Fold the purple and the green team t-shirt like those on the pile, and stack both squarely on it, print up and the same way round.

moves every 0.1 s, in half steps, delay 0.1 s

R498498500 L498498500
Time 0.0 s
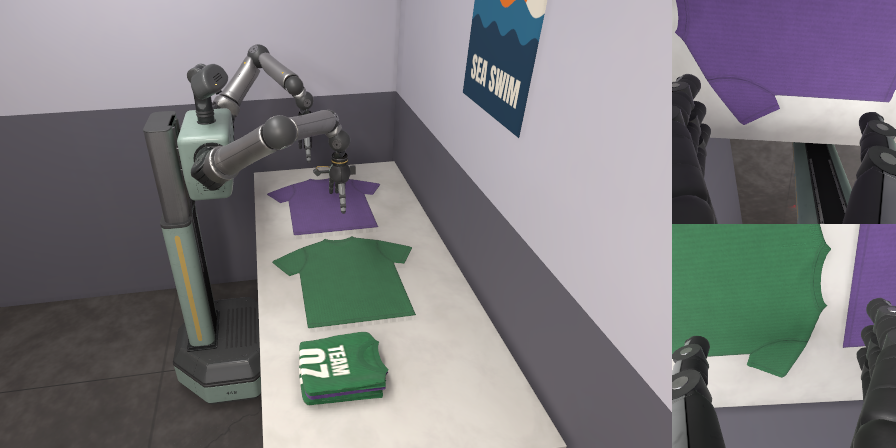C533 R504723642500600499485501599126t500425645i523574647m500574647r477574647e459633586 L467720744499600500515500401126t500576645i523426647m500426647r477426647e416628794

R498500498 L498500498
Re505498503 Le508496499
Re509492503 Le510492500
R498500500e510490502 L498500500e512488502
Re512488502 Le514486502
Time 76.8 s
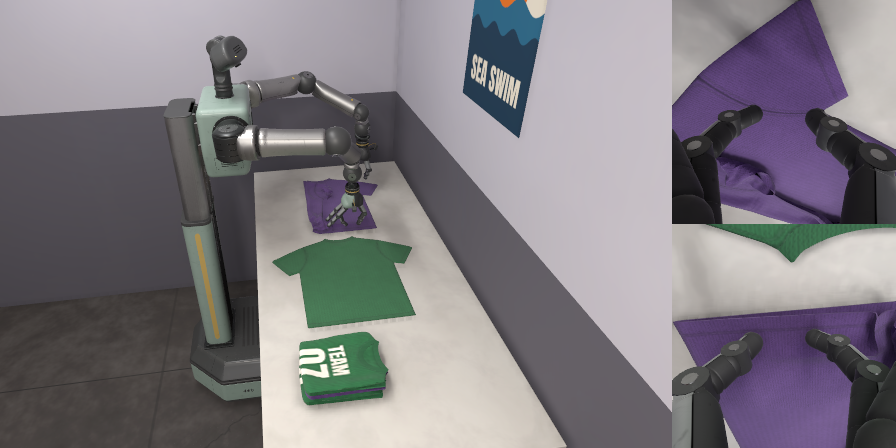C533 R517774683500600500401500485036t500472645i523602629m500526647r477602630e500657625 L531763773500600500558500419036t500528645i523399630m500474647r477397629e466657790

R512494500 L517502507500474500500
R516494501 L517504507500472500500
R518496501 L515504508500472500500
R518496501 L513504506502470500500
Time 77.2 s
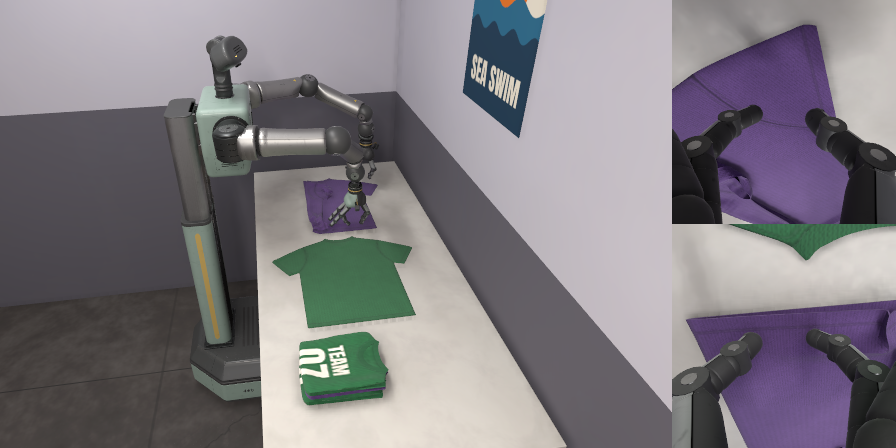C533 R520774683500600500401500485037t500472645i523602629m500527647r477602630e500657626 L535764775499600500572500431036t500528645i523399630m500474647r477397629e469659787

R516498501 L513506504502468500500
R516498501 L511506506500466498500
R516498499 L511506504500466498500
R516498501 L509508505500466500500
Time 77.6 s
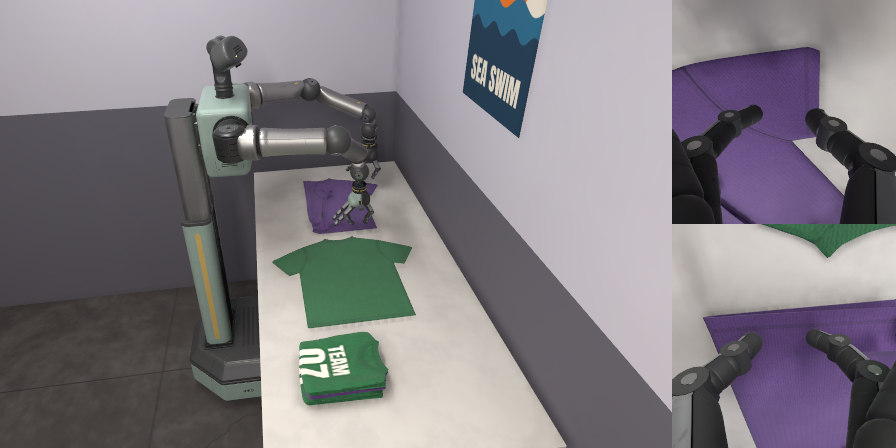C533 R524774684500600500401500485037t500472645i523602629m500527647r477602630e500657628 L538765777500600500587500450036t500528645i523399630m500474647r477397629e470662784

R516500501 L509510503500466500500
R516500501 L509508503500466500500
R518500501 L507510503500466500500
R516502501 L505510503502468500500
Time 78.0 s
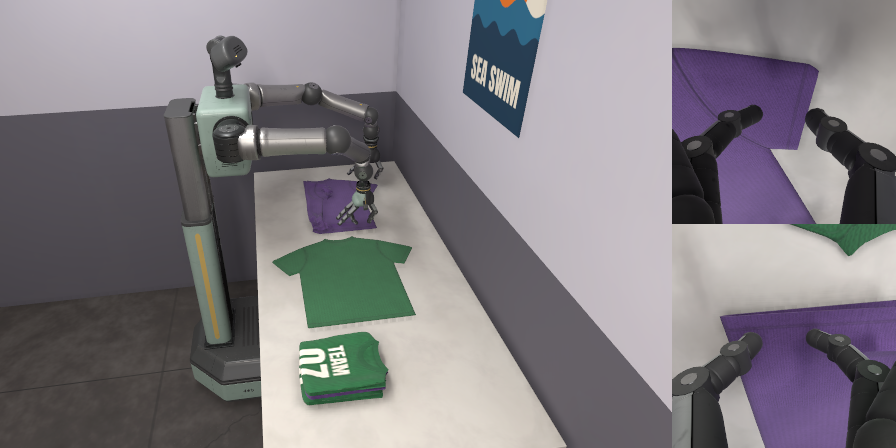C533 R528774685500600500401500485037t500472645i523602629m500527647r477602630e500658630 L541768778500600500597500474036t500528645i523399630m500474647r477397629e472666780

R516504499 L504514501502470500500
R516504501 L504516501500472500500
R514504502 L502516500500474500500
R510502500 L500516502500476500500
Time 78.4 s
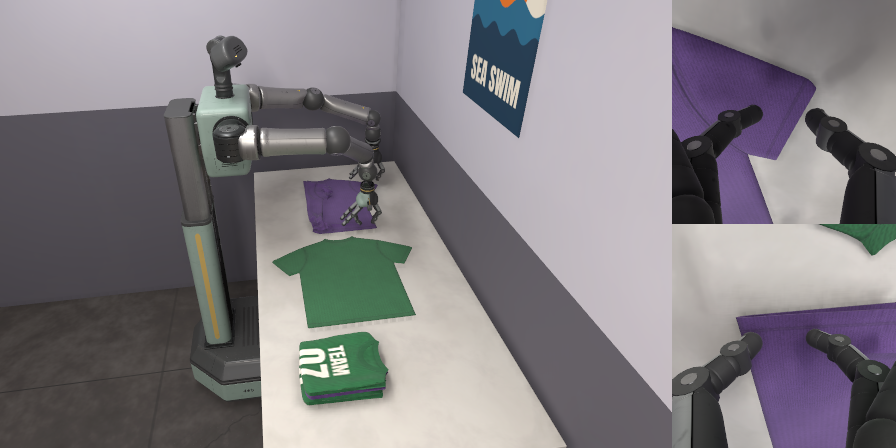C533 R532775685500600500401500485037t500472645i523602629m500527647r477602630e499660633 L543771779500600500600500497036t500528645i523399630m500474647r477397629e474671774

R508500499 L500514500500480498500
R504500499 L496508499502484498500
L494502499502490500500
L494498499500496500500
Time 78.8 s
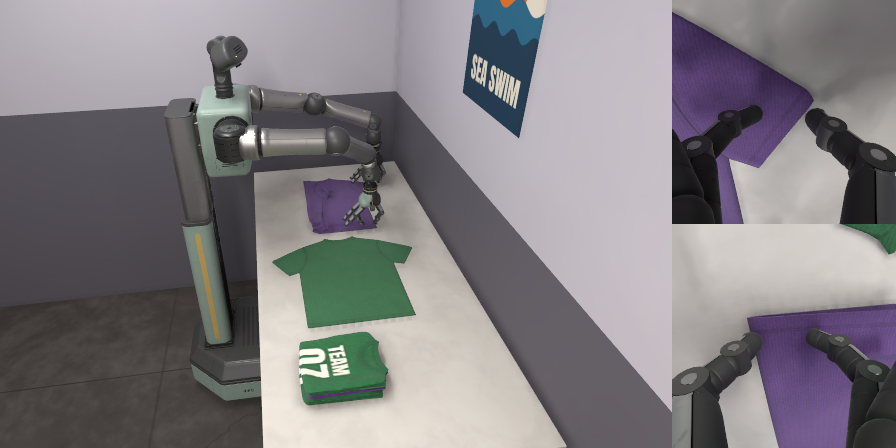C533 R535775686500600500401500485037t500472645i523602629m500527647r477602630e499661634 L544775779500600500599500513036t500528645i523399630m500474647r477397629e475674771

hold
hold
hold
hold
L491496497
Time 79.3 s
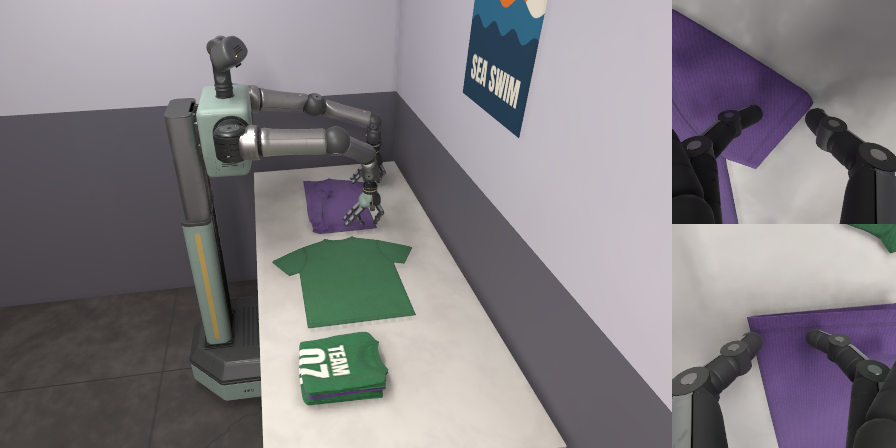C533 R535775686500600500401500485037t500472645i523602629m500527647r477602630e499661634 L544775780500600500599500515036t500528645i523399630m500474647r477397629e475675770

L489494498
hold
hold
hold
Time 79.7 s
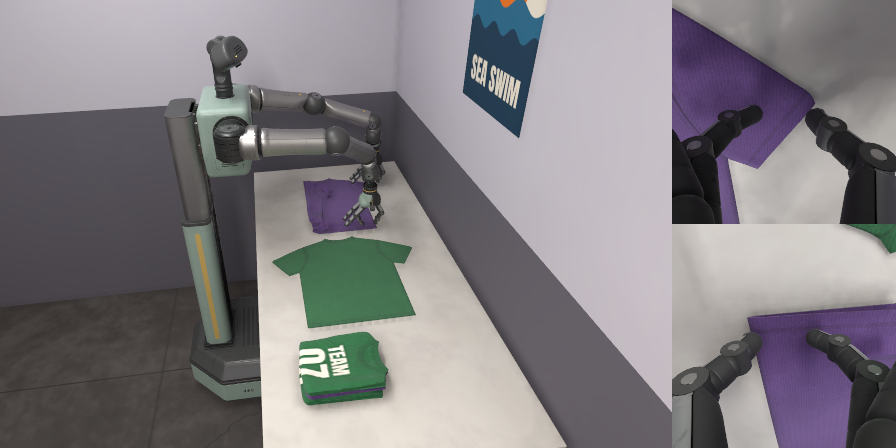C533 R535775686500600500401500485037t500472645i523602629m500527647r477602630e499661634 L544775780500600500599500515036t500528645i523399630m500474647r477397629e475674772

R500502498 L491500497
R500504498 L490504500
R500506498 L490506502
R500506498 L490506502
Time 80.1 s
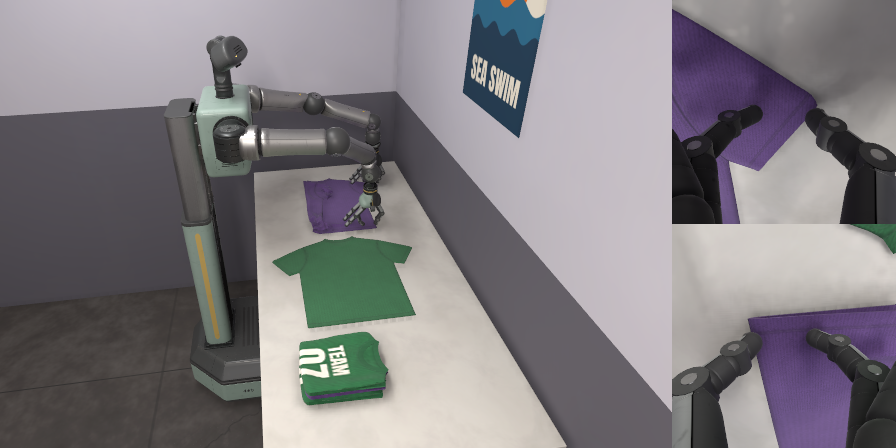C533 R535776686500600500401500485037t500472645i523602629m500527647r477602630e499661634 L543776780500600500599500515036t500528645i523399630m500474647r477397629e475674772

R499506496 L488506502
R499504496 L490504502
L492502499
R498500498
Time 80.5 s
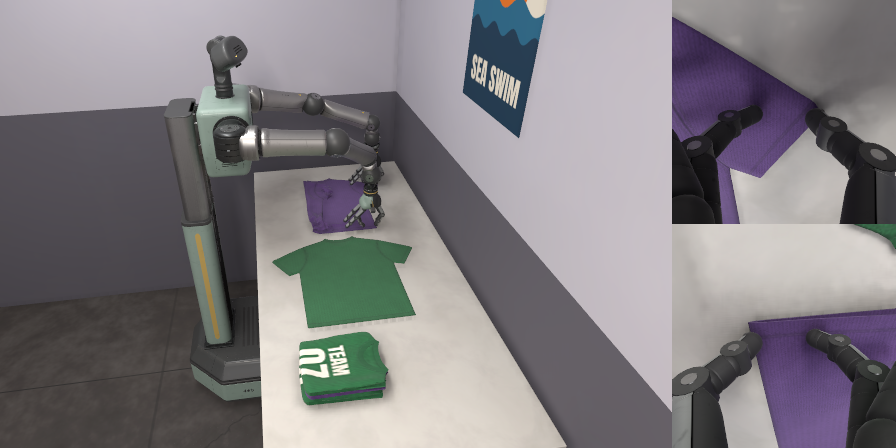C533 R535778686500600500401500485037t500472645i523602629m500527647r477602630e499662635 L542777781500600500599500515036t500528645i523399630m500474647r477397629e474675773

hold
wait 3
R498500498 L494498499
R498502498 L494500499
R498504498 L493502497
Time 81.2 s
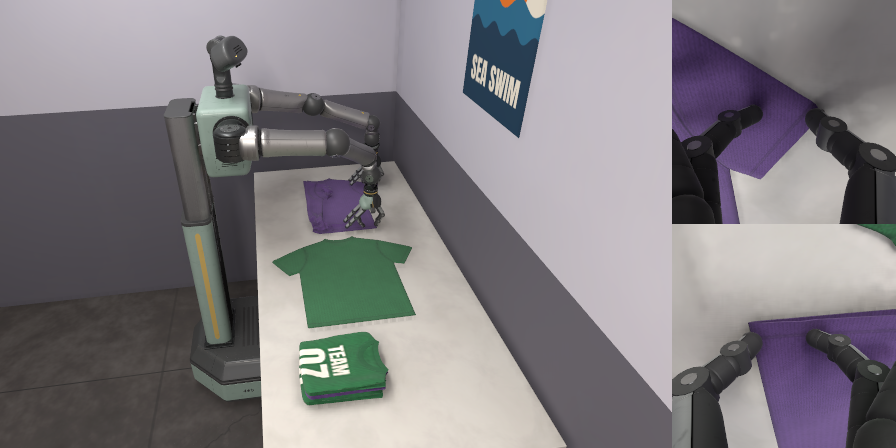C533 R535778686500600500401500485037t500472645i523602629m500527647r477602630e499663635 L542778781500600500599500515036t500528645i523399630m500474647r477397629e474675773

R498504498 L493502497
L495502497
L495504497m500499500
R498504498
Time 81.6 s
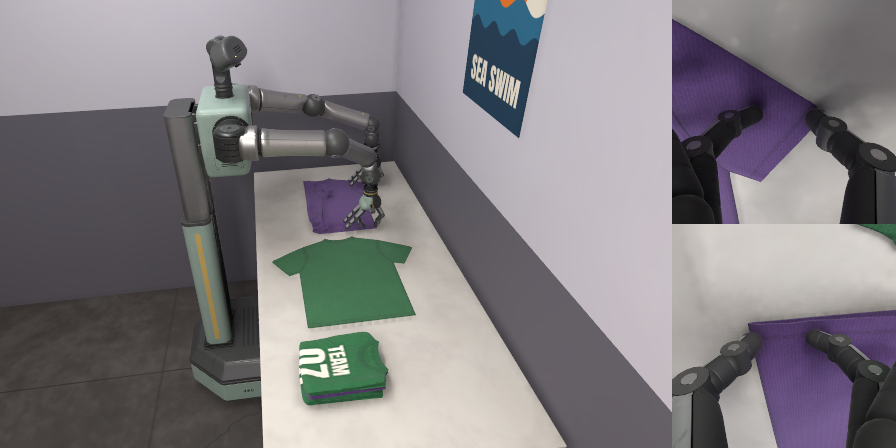C533 R535778686500600500401500485037t500472645i523602629m500526646r477602630e499663635 L542778781500600500599500515036t500528645i523399630m500474646r477397629e474676772

Lt500501500
hold
Rt500502500m500500501 Lt500498500m500501501
R498504498t500501500 L493504497i500499499m500502500
R495504497t500505499i500499501m500494499r500498502 L491504497t500495499i500501500m500507499r500503503
R493504497t500508498i500496504m500489497r500494505 L489502496t500491498i500504503m500512497r500506505
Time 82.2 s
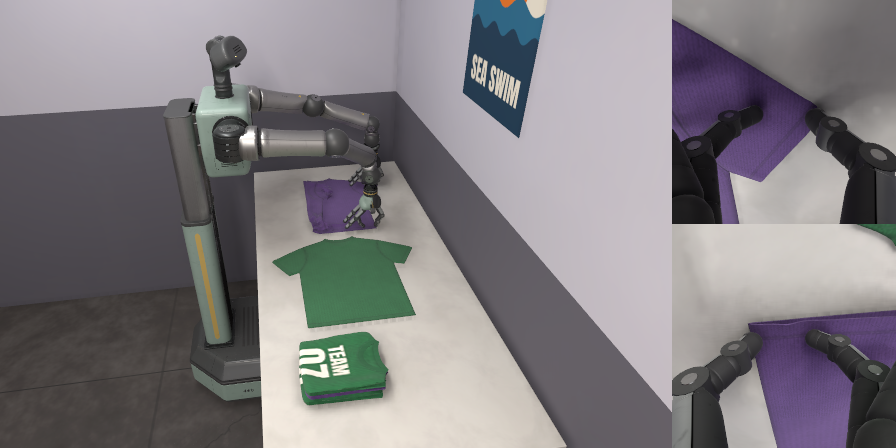C533 R535778686500600500401500485036t500473645i523602629m500526646r477602630e499663635 L542778781500600500599500515034t500527645i523399631m500475646r477397629e474676772

R491504497t500509498i500494505m500488497 L489502496t500491498i500507505m500512497
R491502497t500508498i500493506m500490498r500494505 L489502498t500492498i500506505m500510497r500506505
R491500497t500507499i500494505m500493499r500494505 L488500498t500493499i500504503m500507499r500506505
R491502497t500506499i500494505m500494499r500494505 L488500498m500505499r500506505
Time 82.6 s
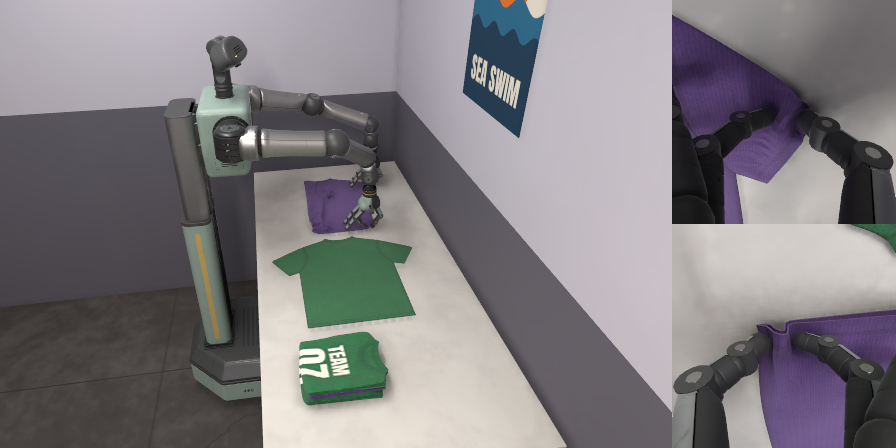C533 R534779685500600500401500485017t500480643i523597634m500515643r477597634e499663634 L541779780500600500599500515015t500519643i523409638m500486643r477403634e473676775

R491502497t500505499i500493505m500495499r500493505 L488500498t500495500i500501501m500504500r500507505
R491502497t500505499m500495499 L489502496t500496500i500501501m500504500
R491502497t500504500 L489502496t500496500m500504500
R491502497t500504500i500497502m500497500r500498501 L489502498t500496500m500504499r500502501
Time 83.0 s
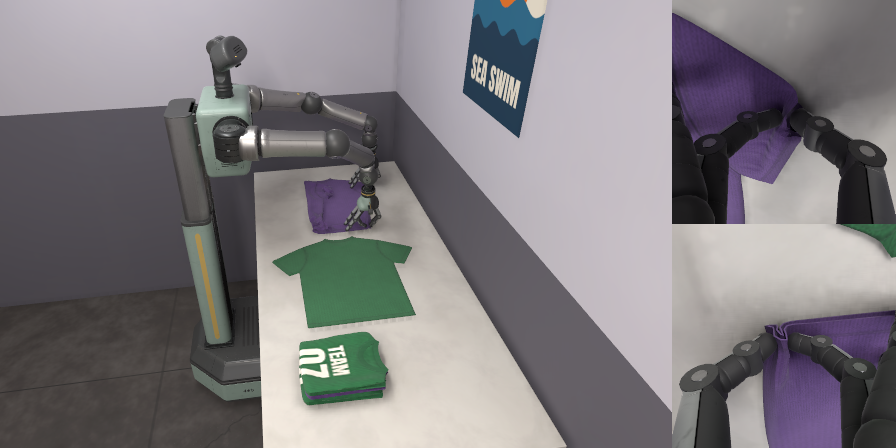C533 R533779685500600500401500485006t500485642i523590639m500509643r477590639e499663634 L540779780500600500599500515004t500514642i523410639m500491643r477410640e472675778

R491502497m500497500r500498501 L489502498t500496500m500504499r500503502
Rt500503500m500496500r500497501 Lm500504499r500503502
R495504497t500504500m500496499r500496502 L492504499t500496500m500505499r500503502
Rm500495499r500496502 Lt500496499r500501500
